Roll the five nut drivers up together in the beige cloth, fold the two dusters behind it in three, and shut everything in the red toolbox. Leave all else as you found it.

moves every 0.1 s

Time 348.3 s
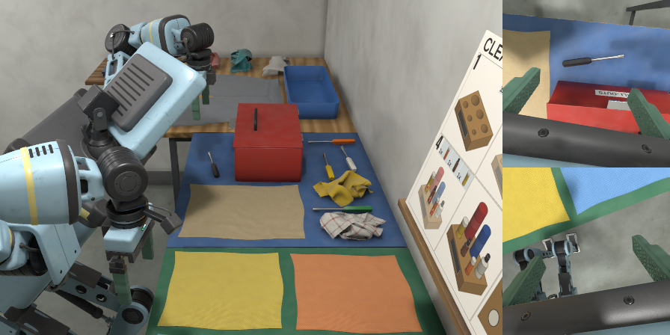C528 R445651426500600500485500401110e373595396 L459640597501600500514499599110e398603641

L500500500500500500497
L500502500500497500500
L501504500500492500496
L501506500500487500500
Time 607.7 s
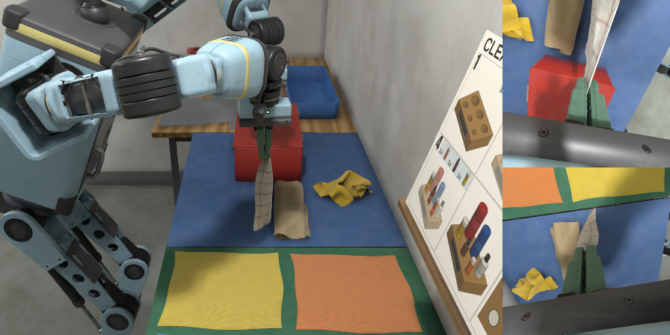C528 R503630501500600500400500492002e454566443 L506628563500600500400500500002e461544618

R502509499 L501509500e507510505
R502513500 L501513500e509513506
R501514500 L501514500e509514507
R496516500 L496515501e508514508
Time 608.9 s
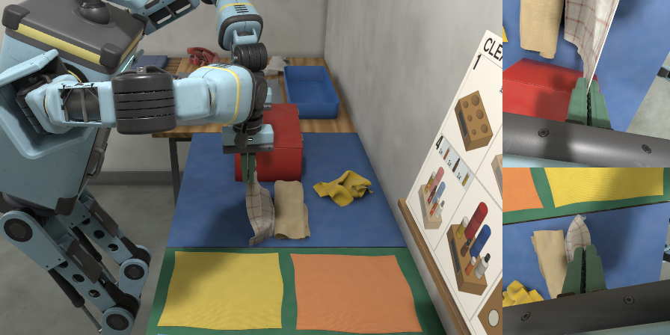C528 R494646501500600500400500493002e453572439 L496644563500600500400500500002e467554624

R487512499 L487511500
R488512499e498500498 L488511500
R488511499e498502497 L488511501
R490509500500499500500e498504496 L489509501
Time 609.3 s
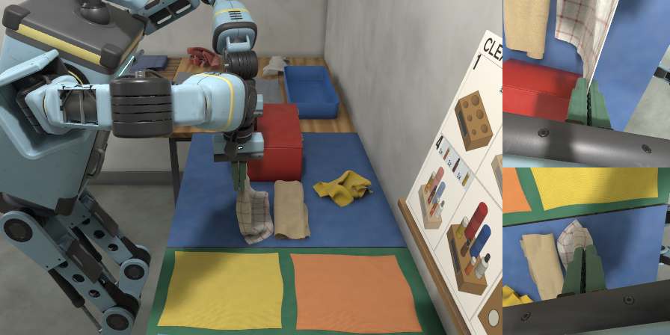C528 R488651501500600500400500492002e452573438 L490649563500600500400500500002e467554624

R491508500e499503498 L491508500
R492507500 L492507500500501501500
R494506500 L493505501e502504503
R496504499 L496503501e502504504
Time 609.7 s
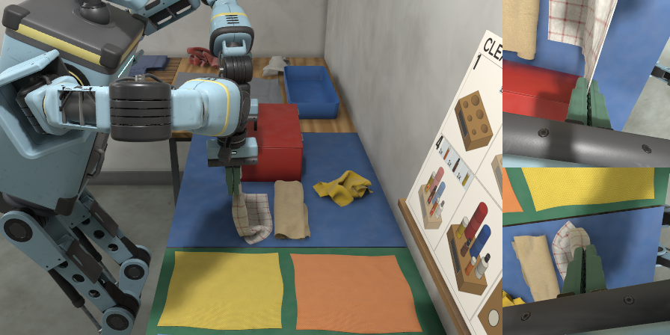C528 R486654501500600500400500492002e452575437 L487652563500600500400500501002e467555624

hold
hold
hold
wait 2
R495500500 L495500500
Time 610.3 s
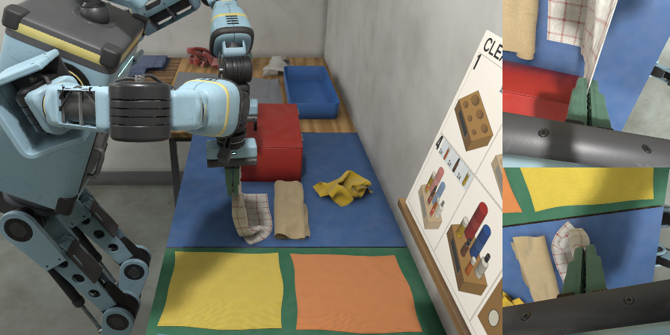C528 R485654501500600500400500492002e452575437 L487652563500600500400500501002e467555624

R489499500 L489500500
R485499499 L485499501
R483499499 L482498501
R481499499 L481498501
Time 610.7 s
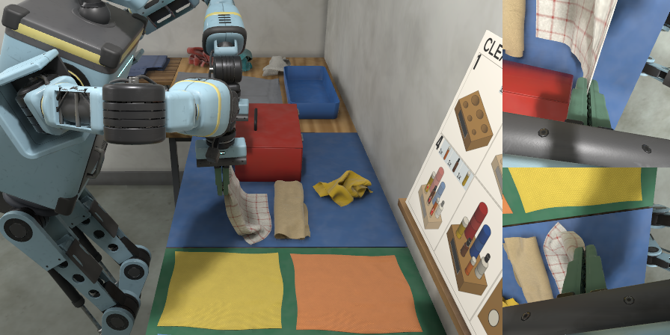C528 R478654501500600500400500492002e450575435 L480652563500600500400500501002e466553624

R479499499 L480499501e498497502
R479500499 L479500501e500501505
R479501500 L478500501e500501504
R480500500 L479500501e498497500
